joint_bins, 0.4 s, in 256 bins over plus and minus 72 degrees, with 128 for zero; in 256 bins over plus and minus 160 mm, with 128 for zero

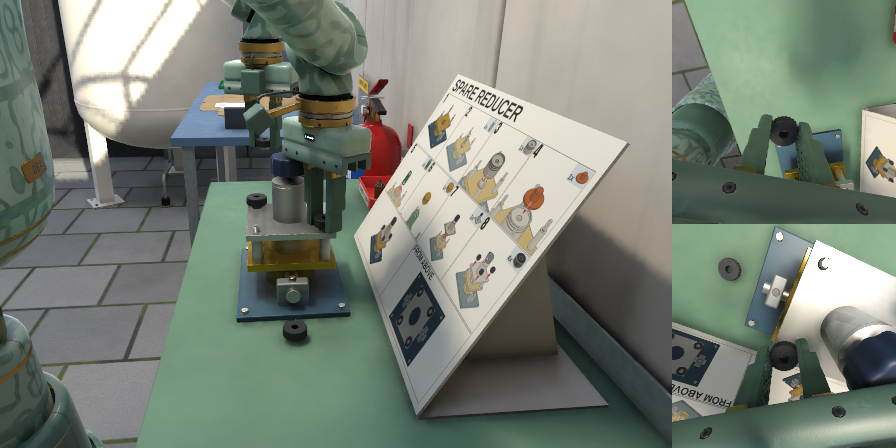R joints 93 8 -115 75 -106 78 9, 490 -33 971, -1 0 -100, -57 82 0, 26. L joints 90 48 -102 111 109 -92 158, 418 212 1013, 1 0 -100, 91 -41 0, 25. Torso joints 429. Base. Camera 420 -661 1225, 12 92 -38, 99 -13 2

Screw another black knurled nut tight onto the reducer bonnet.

124 129 134 128 120 133 218 0 128 128 128 128 128 128 128 0 128 128 128 128
